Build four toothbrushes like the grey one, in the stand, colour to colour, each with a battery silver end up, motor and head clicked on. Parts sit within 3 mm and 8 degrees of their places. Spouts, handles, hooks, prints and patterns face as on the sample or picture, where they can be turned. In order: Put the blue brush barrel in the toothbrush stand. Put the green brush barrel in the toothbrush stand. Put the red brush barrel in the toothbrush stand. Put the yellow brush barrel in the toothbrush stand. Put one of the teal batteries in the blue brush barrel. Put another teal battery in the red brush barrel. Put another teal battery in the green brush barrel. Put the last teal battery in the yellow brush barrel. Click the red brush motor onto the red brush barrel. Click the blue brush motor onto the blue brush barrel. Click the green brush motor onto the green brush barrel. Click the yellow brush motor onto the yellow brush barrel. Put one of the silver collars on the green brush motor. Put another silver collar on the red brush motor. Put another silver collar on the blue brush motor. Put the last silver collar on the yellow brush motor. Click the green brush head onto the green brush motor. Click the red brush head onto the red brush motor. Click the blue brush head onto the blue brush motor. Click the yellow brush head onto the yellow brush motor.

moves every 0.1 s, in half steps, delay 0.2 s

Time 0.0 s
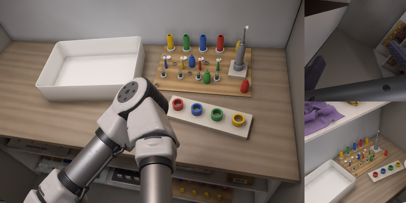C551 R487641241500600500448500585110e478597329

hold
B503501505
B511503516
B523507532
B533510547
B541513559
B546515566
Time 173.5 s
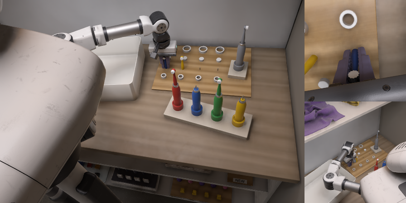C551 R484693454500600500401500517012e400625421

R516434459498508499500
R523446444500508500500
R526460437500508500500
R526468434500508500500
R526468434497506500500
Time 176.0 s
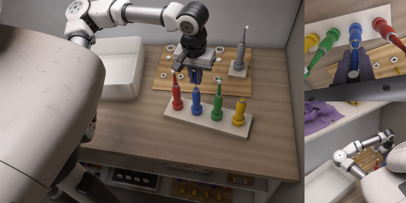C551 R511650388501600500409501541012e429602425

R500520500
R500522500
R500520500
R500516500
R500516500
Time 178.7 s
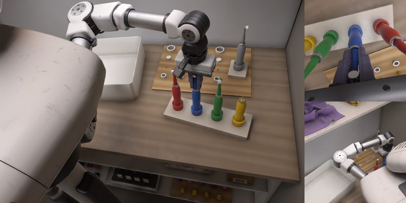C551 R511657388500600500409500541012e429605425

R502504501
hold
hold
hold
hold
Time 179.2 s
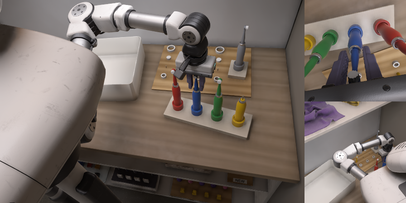C551 R511658388500600500408500540026e429605426

hold
R498472499
R498442499500500500503
R500414500
R499408504
R497442530500494500500
R492490560500490500500
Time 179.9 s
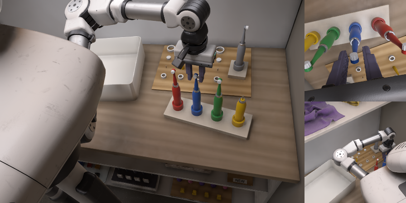C551 R511642388500600500408500540026e429598424

R490526575500490500500
R489542577500492500500
R490548575500492500500
R490550575500492500500
R490550575500492500500
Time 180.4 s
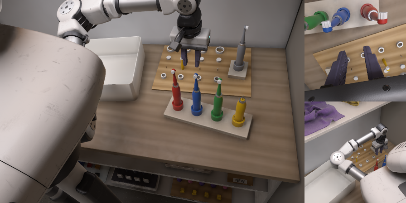C551 R508647406500600500405500532029e421602425

R489548577502492501500
R490548575503492500500
R490548575501492498500
R490548575500492500500
R490548575500492500500
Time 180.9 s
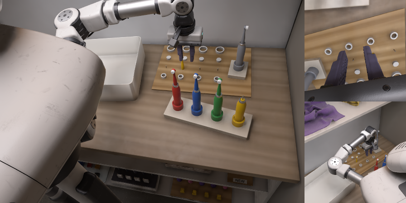C551 R506660426500600500403500525029e416610425

R492548577501492498500
R490548575501492498500
R490542565502492501500
R492532550502494501500
R496516528
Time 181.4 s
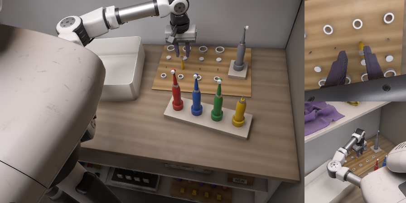C551 R503673446500600499402500518029e415616425

hold
hold
R500500500
R500504500
R502520501
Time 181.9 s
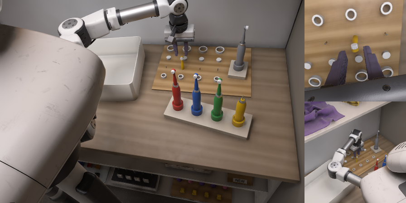C551 R502675449499600500401499517029e415617425

R502538501501502498500
R502556501
R500564500500502500500e501540498
R500562500
R500552500
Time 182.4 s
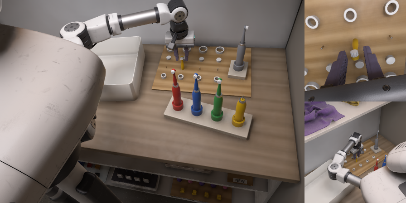C551 R502688449500600500402500518029e415623425

R500538500
R500526500
R500514500
hold
hold
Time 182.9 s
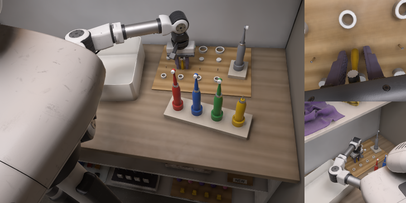C551 R502695449500600500402500518029e416628425

R500498500500500500471
hold
hold
hold
hold
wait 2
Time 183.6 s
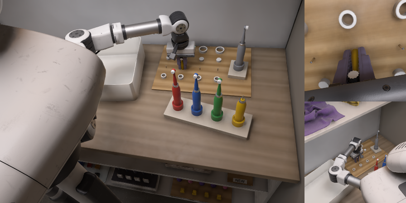C551 R502695449500600500402500518012e416627425

hold
R500474500
R502446497
R510432480500502500500
R520436460500506500500
R529450446500508500500
R533464440498506499500
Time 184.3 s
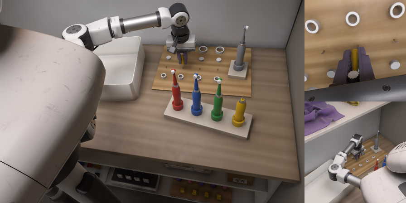C551 R505681444500600501402500521012e416621425

R536474437498506499500
R534474436499506502500
R534474436499506502500
R534474436500504500500
R534474436500504500500
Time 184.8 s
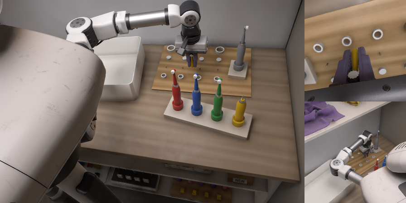C551 R514674429500600500403500526012e423617426

R536474437500506500500e537496501
R535474438498506499500e538494499
R535474438498506499500e541490499
R534472436500506500500
R536474434500506500500
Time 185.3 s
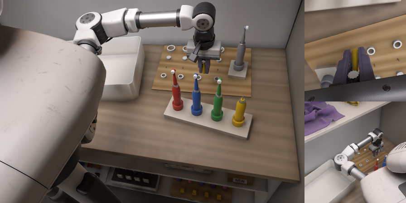C551 R524666411501600500405501531012e433614426

R534478436
R535474438500504500500
R535472438500506500500
R534472436498506499500
R534474436497506500500
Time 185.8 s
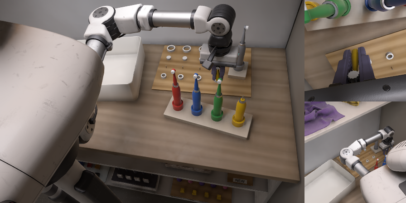C551 R533660394500600500406500535012e447609424

R535474438500506500500
R535474438500506500500
R535474438500506500500
R531476443
R524480453498504499500
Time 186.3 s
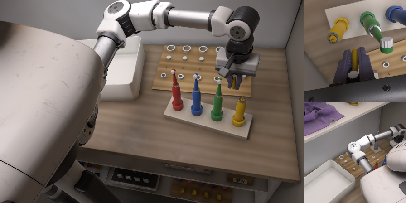C551 R543653377500600500408500540012e462605420

R514488473
hold
hold
hold
R502512501502500501500
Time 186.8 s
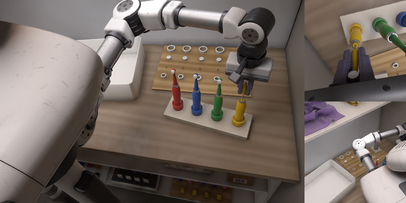C551 R545651372501600499409501541012e467603417

R502520501
R500522500
R499520502
R499518502
R500516500
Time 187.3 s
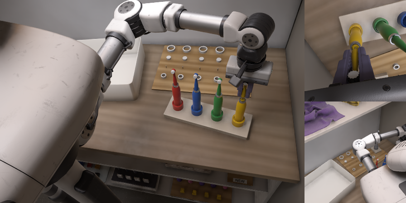C551 R545655372500600500409500541012e467605417

R500514500
hold
hold
hold
R500516500
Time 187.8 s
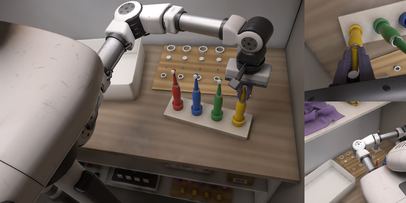C551 R545656372500600500409500541012e467606417

R500528500
R500534500
R499542502
R499542502
R499532502
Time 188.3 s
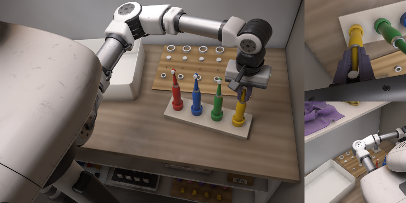C551 R545658372501600500409501541012e467607418

R500522503
R500510503
R500498500
R500490500
R500488500
R500492500
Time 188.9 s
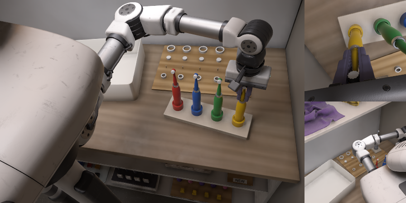C551 R545658372500600500409500541012e467606417

hold
hold
R502506501500498500500
R500510503500496500514
R502508501
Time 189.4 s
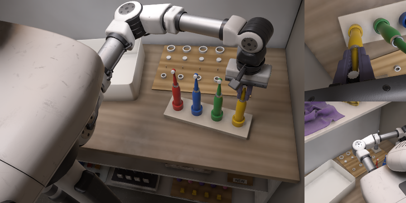C551 R545657373500600500409500541012e467606417

hold
R500500500
hold
hold
hold
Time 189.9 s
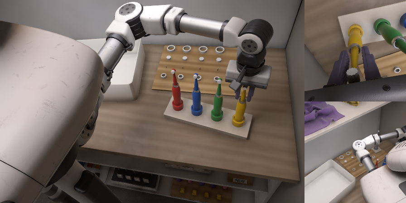C551 R545658373500600500408500540026e467606417

hold
R500478500
R500452500
R500424500
R496410499502500501540
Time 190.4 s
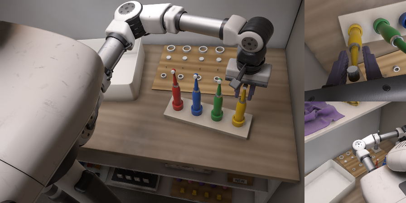C551 R545654373500600500408500540026e467604417

R482408501502500501540e485438493
R463416502500500500540e464430498
R439432504500500500540e444446507
R426448504500500500538
R434464504
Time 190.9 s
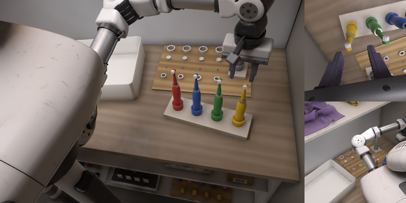C551 R536630373500600501408500540063e460589416

R452474503
R473486502
hold
hold
hold
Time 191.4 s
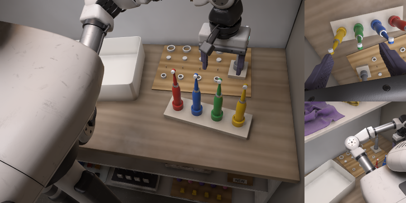C551 R527625374500600500408500540079e451586419

hold
hold
hold
hold
hold
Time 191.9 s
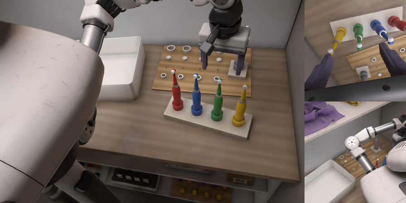C551 R527625374500600500408500540079e451587419

hold
hold
hold
hold
hold
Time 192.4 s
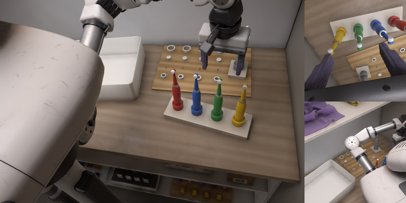C551 R527625374500600500408500540079e451587419

done
